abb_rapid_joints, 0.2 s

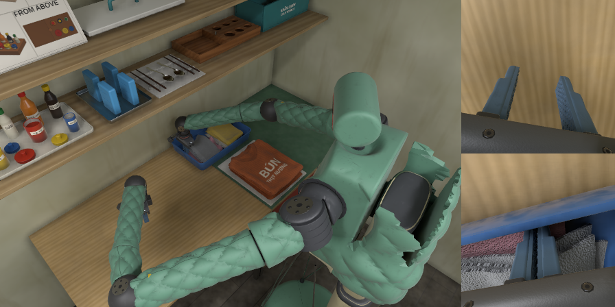R joints 67 19 -87 48 76 -72 -50, 989 -166 43, -1 0 -100, 99 -16 -1, 3. L joints 64 55 -81 101 73 -80 -74, 761 340 172, 0 -1 -100, 87 -49 0, 42. Torso joints 871. Base. Camera -72 810 1440, 43 -57 -71, -80 -60 0
T_ROB_R: MoveAbsJ [67.3,18.7,-87.0,48.1,76.4,-72.3,-49.6], vmax, fine, tool0;
T_ROB_R: g_MoveTo 2.5;
T_ROB_L: MoveAbsJ [64.1,55.1,-80.6,100.5,73.1,-80.3,-74.0], vmax, fine, tool0;
T_ROB_L: g_MoveTo 41.8;
Set_torso [871.3];
Set_base [0.0,0.0,0.0];

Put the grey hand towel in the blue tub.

T_ROB_R: MoveAbsJ [67.3,18.8,-87.1,48.5,76.1,-72.1,-49.6], vmax, fine, tool0;
T_ROB_R: g_MoveTo 15.5;
